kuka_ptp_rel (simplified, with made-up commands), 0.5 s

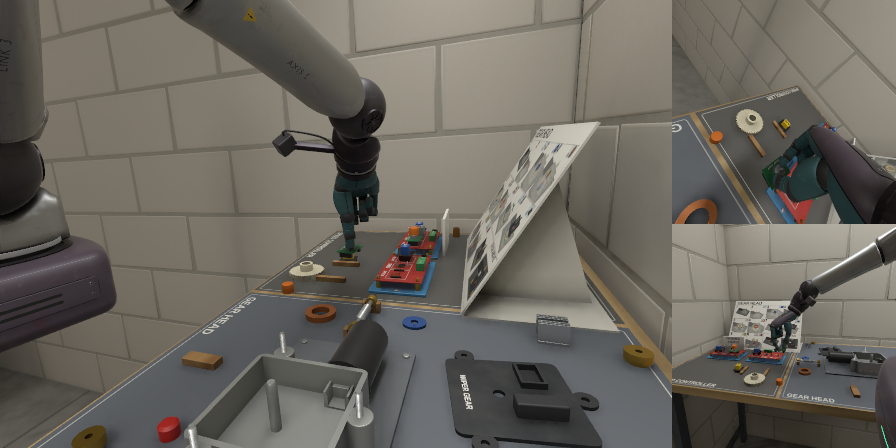R joints 90 57 67 101 -23 41 -62, 458 -234 97, 0 0 -100, 80 59 0, 3, tips 15 35 124, 15 62 125, 6 45 63, -10 42 56, -22 42 51. Torso joints 708. Camera -50 -573 263, 79 57 -22, 57 -82 -7

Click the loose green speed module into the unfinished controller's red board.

PTP_REL {A1 -8.58, A2 9.26, A3 -2.89, A4 -17.25, A5 -1.72, A6 8.95, A7 -7.86}
GRIP(0.0)
